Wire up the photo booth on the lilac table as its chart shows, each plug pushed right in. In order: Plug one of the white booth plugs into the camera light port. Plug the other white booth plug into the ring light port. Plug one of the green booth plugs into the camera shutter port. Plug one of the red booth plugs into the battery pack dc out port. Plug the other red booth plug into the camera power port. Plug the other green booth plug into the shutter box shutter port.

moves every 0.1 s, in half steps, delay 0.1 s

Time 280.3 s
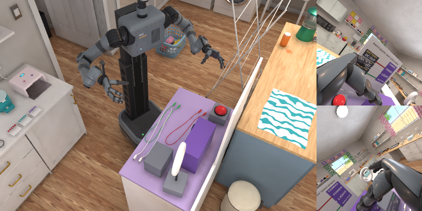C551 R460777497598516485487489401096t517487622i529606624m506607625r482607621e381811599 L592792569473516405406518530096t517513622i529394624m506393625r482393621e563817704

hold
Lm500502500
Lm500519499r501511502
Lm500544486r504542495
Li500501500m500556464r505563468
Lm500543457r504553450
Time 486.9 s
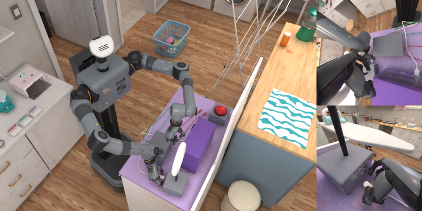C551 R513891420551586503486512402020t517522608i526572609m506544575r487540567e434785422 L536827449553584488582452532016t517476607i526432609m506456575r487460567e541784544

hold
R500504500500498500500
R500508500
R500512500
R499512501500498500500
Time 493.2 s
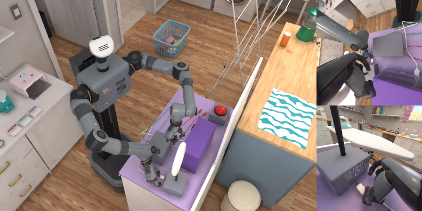C551 R509890416548588498496501400021t517521608i526572609m506544575r487540567e433783421 L536827449553584488582452532016t517476607i526432609m506456575r487460567e541784544

R505508514
R503512506
hold
R500502500
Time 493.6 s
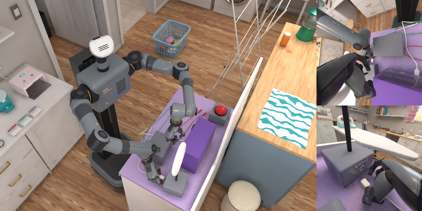C551 R510892421548588501501501400021t517521608i526572609m506544575r487540567e434785422 L535827449553584488582452532016t517476607i526432609m506456575r487460567e541784544

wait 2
R499502499
R499504499
R500506500
R500506500
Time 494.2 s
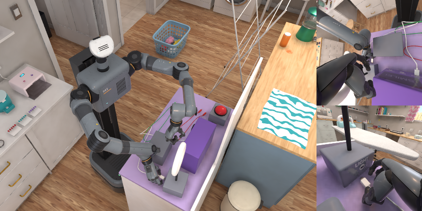C551 R510893420548588501501501400021t517521608i526572609m506544575r487540567e434785422 L536827449553584488582452532016t517476607i526432609m506456575r487460567e541784544

R500506500
R499506501
R499506501
R500508500
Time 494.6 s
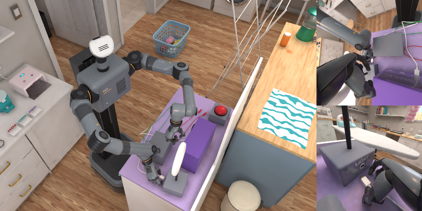C551 R510894420548588501501501400021t518521608i526572609m506544575r487540567e435786422 L536827449553584488582452532016t517476607i526432609m506456575r487460567e541784544

R500500500t499500500
hold
hold
hold
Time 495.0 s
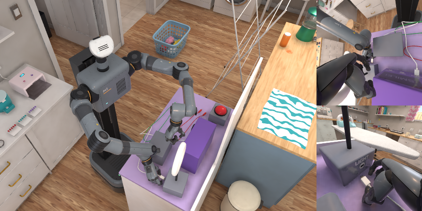C551 R510894420548588501501501400020t517521607i526572609m506544575r487540567e435786422 L535827449553584488582452532016t517476607i526432609m506456575r487460567e541784544

hold
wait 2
R499498499
R497498494
R496500490
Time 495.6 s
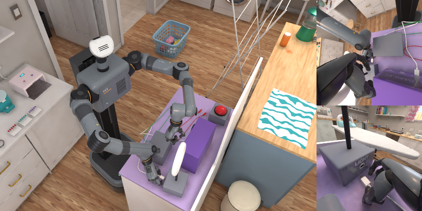C551 R510894420548588501501501400020t517521607i526572609m506544575r487540567e434786422 L536827449553584488582452532016t517476607i526432609m506456575r487460567e541784544

R493500487
R492500488
R493500490
R495498489
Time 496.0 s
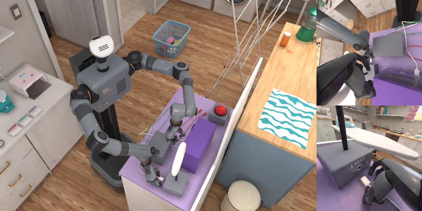C551 R509894418548588501501501400020t517521607i526572609m506544575r487540567e433786421 L536827449553584488582452532016t517476607i526432609m506456575r487460567e541784544

R495498489
R493500490
hold
R499500499
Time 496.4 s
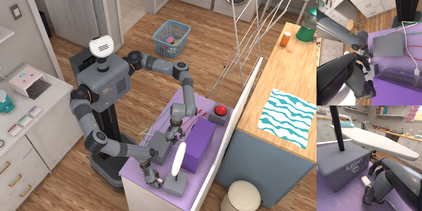C551 R508894415548588501501500400020t517521607i526572609m506544575r487540567e432785420 L536827449553584488582452532016t517476607i526432609m506456575r487460567e541784544

hold
hold
hold
hold
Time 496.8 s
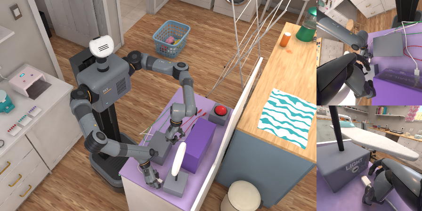C551 R508894415548588501501501400020t517521607i526572609m506544575r487540567e431785420 L536827449553584488582452532016t517476607i526432609m506456575r487460567e541784544

hold
R501492504
R503486506500502500500
R503488503503512500500
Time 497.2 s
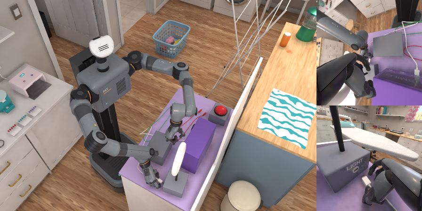C551 R508893416548588501501501400020t517521607i526572609m506544575r487540567e431785420 L536827449553584488582452532016t517476607i526432609m506456575r487460567e541784544

R501494499504522499500
R501500499507524499500
R503500500507526499500
R503500497507526499500
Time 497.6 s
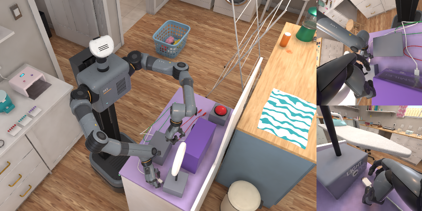C551 R508892416548588497486505401020t517521607i526572609m506544575r487540567e432785421 L536827449553584488582452532016t517476607i526432609m506456575r487460567e541784544

R501500499507526499500
R501498499507526499500
R501498499507526499500
R503500497507526499500
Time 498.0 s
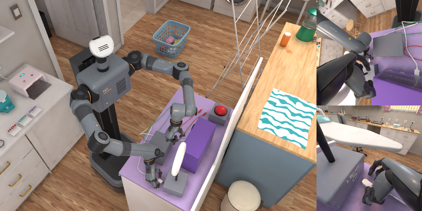C551 R509891415548588492466510407020t517521607i526572609m506544575r487540567e434788422 L536827449553584488582452532016t517476607i526432609m506456575r487460567e541784544

R503500497507524499500
R501498499504514502500
R500500500501504501500
hold
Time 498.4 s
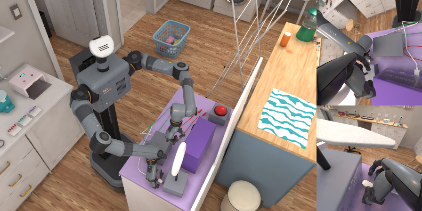C551 R509892414546588489453513413020t517521607i526572609m506544575r487540567e436790423 L536827449553584488582452532016t517476607i526432609m506456575r487460567e541784544

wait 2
R497500500
R494502503
R494504503
R497508500
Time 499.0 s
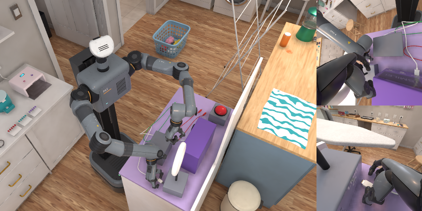C551 R509892414546588489453513413020t517521607i526572609m506544575r487540567e436790423 L536827449553584488582452532016t517476607i526432609m506456575r487460567e541784544

R500510500
R500510500
R500510500
R500510500
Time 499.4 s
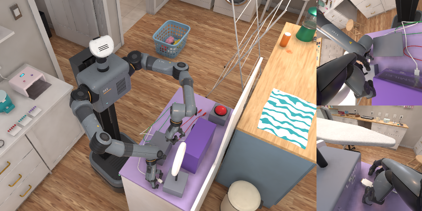C551 R508894415546588489453513413020t517521607i526572609m506544575r487540567e436791423 L536827449553584488582452532016t517476607i526432609m506456575r487460567e541784544

R500500500
hold
R500500500
hold
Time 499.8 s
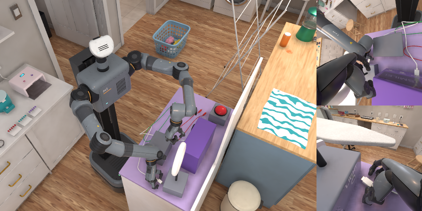C551 R508894414546588489453513413020t517521607i526572609m506544575r487540567e436792423 L535827449553584488582452532016t517476607i526432609m506456575r487460567e541784544

hold
hold
Rt500502500i500498500
Rt500505500i499495500
hold
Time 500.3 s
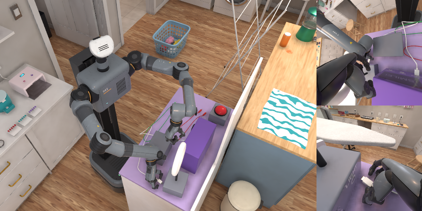C551 R508894414546588489453513413019t517522607i526571609m506544575r487540567e436792423 L536827449553584488582452532016t517476607i526432609m506456575r487460567e541784544

Ri499495500
Ri499495500
Rt500501500i499495500
Rt500499500i500495499
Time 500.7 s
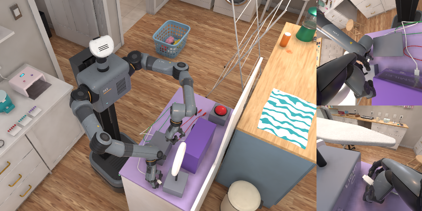C551 R508894414546588489453513413012t517526608i526564609m506544575r487540567e436792423 L536827449553584488582452532016t517476607i526432609m506456575r487460567e541784544

Rt500501499
R501502501t501512496i499489494m500500498r500500498
Rt502519493i499484491m500500497r500500497
R499502501t502518493i499485491
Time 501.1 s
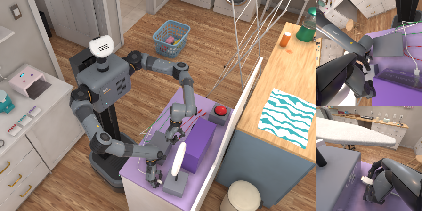C551 R508894415546588489453513413006t517529606i525559608m506544574r487540566e436792423 L536827449553584488582452532016t517476607i526432609m506456575r487460567e541784544

Rt503518493i499484491m500500497r500500497
Rt504520491i498482488m500500497r500500497
Rt505522489i498479486m500500497
Rt505523489i498478485m500500497r500500497
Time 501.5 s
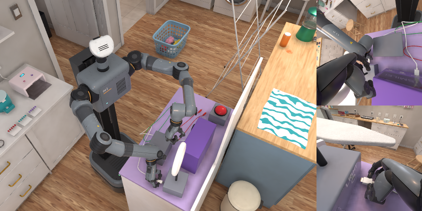C551 R508894415546588489453513413004t516531606i525559609m506544570r487540562e436792423 L535827449553584488582452532016t517476607i526432609m506456575r487460567e541784544

Rt505523488m500500497
Ri498477484m500500497r500500497
Rt510523488m500500497
Rt514522488
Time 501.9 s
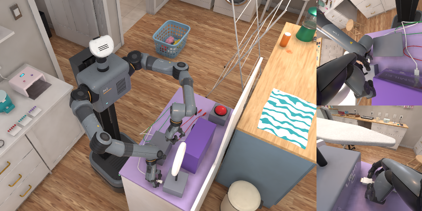C551 R508894415546588489453513413004t515531607i525559609m506544567r487540560e436792423 L535827449553584488582452532016t517476607i526432609m506456575r487460567e541784544

Rt514522488
Rt513523487
Rt510523487
Rt506524487
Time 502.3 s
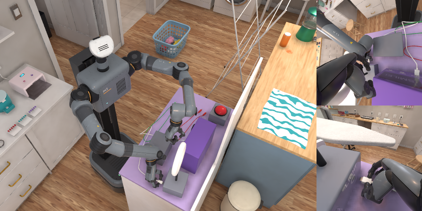C551 R508894415546588489453513413006t525530608i525559610m506544565r487540558e436792423 L535827449553584488582452532016t517476607i526432609m506456575r487460567e541784544

hold
hold
hold
hold
R500496500
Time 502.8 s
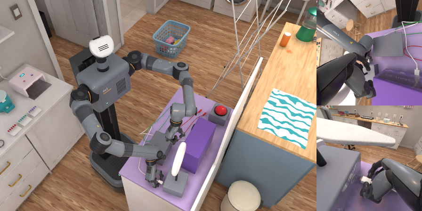C551 R508894415546588489453513413006t527529608i525559610m506544565r487540558e436792423 L535827449553584488582452532016t517476607i526432609m506456575r487460567e541784544

R499492501
R497488500
R496484501500498500500
R498482504497494503500
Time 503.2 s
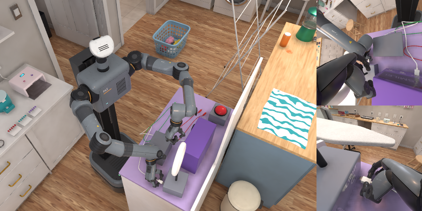C551 R508893415546588489453513413006t527530608i525559610m506544565r487540558e435791423 L536827449553584488582452532016t517476607i526432609m506456575r487460567e541784544

R501482507494488508500
R504484510493486513500
R503484511493486513500
R501484510491488511500
